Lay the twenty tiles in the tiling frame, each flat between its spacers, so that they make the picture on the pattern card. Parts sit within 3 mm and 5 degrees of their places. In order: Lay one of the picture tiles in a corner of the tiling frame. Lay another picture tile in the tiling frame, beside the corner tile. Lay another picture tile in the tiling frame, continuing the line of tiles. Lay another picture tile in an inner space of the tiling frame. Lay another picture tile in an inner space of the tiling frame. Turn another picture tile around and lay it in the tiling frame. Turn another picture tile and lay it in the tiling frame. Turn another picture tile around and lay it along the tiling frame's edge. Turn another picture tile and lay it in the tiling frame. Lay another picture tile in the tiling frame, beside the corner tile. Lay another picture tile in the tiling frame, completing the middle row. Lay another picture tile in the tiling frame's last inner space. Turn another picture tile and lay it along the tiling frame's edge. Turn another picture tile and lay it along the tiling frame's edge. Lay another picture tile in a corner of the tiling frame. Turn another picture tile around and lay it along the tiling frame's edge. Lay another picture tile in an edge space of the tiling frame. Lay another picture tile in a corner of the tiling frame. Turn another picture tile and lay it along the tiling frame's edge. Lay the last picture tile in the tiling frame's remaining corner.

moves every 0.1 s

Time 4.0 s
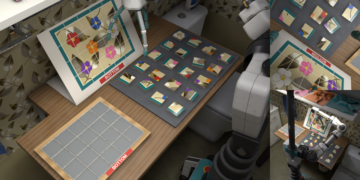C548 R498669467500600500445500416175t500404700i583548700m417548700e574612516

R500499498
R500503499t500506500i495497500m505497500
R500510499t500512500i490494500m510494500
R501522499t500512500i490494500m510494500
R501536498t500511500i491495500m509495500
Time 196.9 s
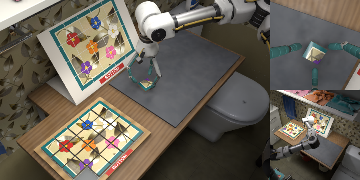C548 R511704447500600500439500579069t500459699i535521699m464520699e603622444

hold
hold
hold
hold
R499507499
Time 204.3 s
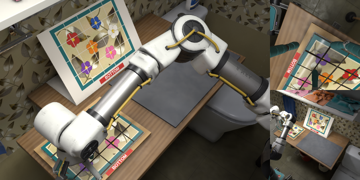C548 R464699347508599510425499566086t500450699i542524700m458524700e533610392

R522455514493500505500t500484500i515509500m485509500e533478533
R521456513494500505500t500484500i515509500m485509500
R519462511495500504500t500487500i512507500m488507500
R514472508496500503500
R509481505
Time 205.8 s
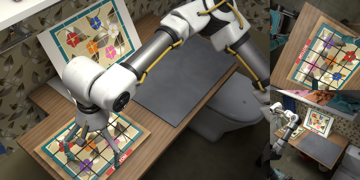C548 R473680353500600500425500566135t500426699i564537700m436537700e548601406

hold
hold
hold
hold
hold
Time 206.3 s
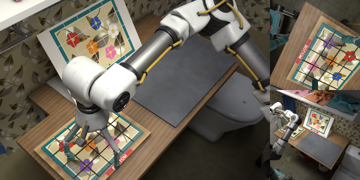C548 R473680353500600500425500566135t500426699i564537700m436537700e548601406

done
